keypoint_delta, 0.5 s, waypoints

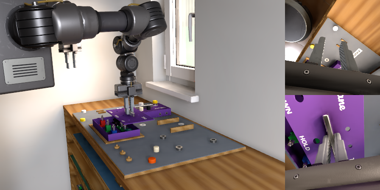R -69 330 1238, 0 100 0, 91 0 41, 10. L -377 156 1548, 0 100 0, 68 0 73, 30. Base. Camera 420, -1 21 98, 100 4 0

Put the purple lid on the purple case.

R444499475509500505491500497 L500499500500501500500501500 B500500500
